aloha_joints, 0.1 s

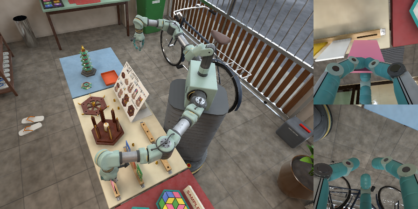R joints 119 53 -110 73 -117 123 -140, 531 -429 306, 0 0 -100, 44 -90 0, 24, tips 0 -20 147, 17 10 147, -17 10 147. L joints 99 67 -95 49 -128 116 89, 465 659 194, 0 0 -100, -84 55 0, 0, tips 0 5 146, 5 -4 146, -10 -6 146. Torso joints 320. Base. Camera 241 993 1241, 4 -65 -76, -99 -14 7
[1.732, 1.176, -1.657, 0.857, -2.240, 2.031, 1.560, 0.00, 0.000, 0.005, 0.146, 0.005, -0.004, 0.146, -0.010, -0.006, 0.146, 2.081, 0.917, -1.918, 1.277, -2.043, 2.138, -2.435, 0.17, 0.000, -0.020, 0.147, 0.017, 0.010, 0.147, -0.017, 0.010, 0.147, 0.320, 0.000, 0.000, 0.000]

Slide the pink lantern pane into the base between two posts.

[1.916, 1.143, -1.758, 0.883, -2.308, 2.189, 1.206, 0.22, 0.000, -0.020, 0.128, -0.023, 0.013, 0.119, 0.020, 0.012, 0.121, 2.081, 0.917, -1.918, 1.276, -2.043, 2.138, -2.436, 0.17, 0.000, -0.020, 0.147, 0.017, 0.010, 0.147, -0.017, 0.010, 0.147, 0.320, 0.000, 0.000, 0.000]
